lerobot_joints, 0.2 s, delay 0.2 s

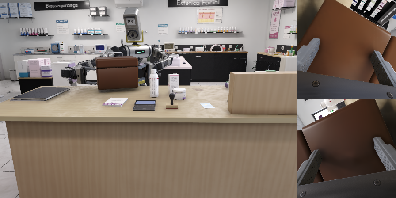R joints -34 64 51 62 -31 84 14, 348 -594 1052, 79 60 -9, -19 9 -98, 91. L joints 76 -14 -87 50 -30 23 -152, 483 -326 1052, 6 -99 -16, 27 -14 95, 90. Torso joints 420. Camera 1740 -1332 1305, -73 63 -26, 66 75 -2
{"right_j1.pos": -33.6, "right_j2.pos": 64.4, "right_j3.pos": 51.1, "right_j4.pos": 61.6, "right_j5.pos": -31.1, "right_j6.pos": 84.1, "right_j7.pos": 13.5, "right_grip.pos": 83, "left_j1.pos": 76.3, "left_j2.pos": -14.3, "left_j3.pos": -86.5, "left_j4.pos": 49.6, "left_j5.pos": -29.5, "left_j6.pos": 23.2, "left_j7.pos": -152.4, "left_grip.pos": 82, "t1.pos": 420.4}

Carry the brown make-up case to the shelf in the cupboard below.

{"right_j1.pos": -44.2, "right_j2.pos": 52.5, "right_j3.pos": 66.1, "right_j4.pos": 82.0, "right_j5.pos": -35.2, "right_j6.pos": 82.0, "right_j7.pos": 21.4, "right_grip.pos": 83, "left_j1.pos": 79.4, "left_j2.pos": -4.2, "left_j3.pos": -90.8, "left_j4.pos": 72.0, "left_j5.pos": -30.3, "left_j6.pos": 14.4, "left_j7.pos": -145.9, "left_grip.pos": 82, "t1.pos": 420.8}
